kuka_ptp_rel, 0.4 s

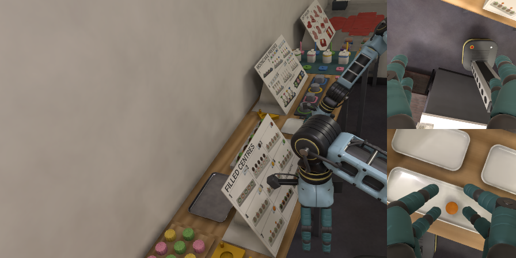R joints 57 97 -98 133 -149 40 -28, 378 -348 914, 50 2 -86, 5 -100 0, 32, tips 19 -24 131, 19 24 131, -19 24 131, -19 -24 131. L joints 152 75 -128 106 110 -108 119, 394 380 1225, 0 0 -100, 0 -100 0, 112, tips 19 66 131, 19 -66 131, -19 -66 131, -19 66 131. Torso joints 785. Base. Camera 427 865 1823, 30 -77 -56, -95 -23 -19

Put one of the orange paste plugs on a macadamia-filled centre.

R: PTP_REL {A1 -1.78, A2 -3.50, A3 -1.71, A4 -3.78, A5 -4.14, A6 -1.63, A7 3.46}
L: PTP_REL {A1 0.04, A2 0.07, A3 0.01, A4 0.05, A5 -0.02, A6 -0.04, A7 0.01}
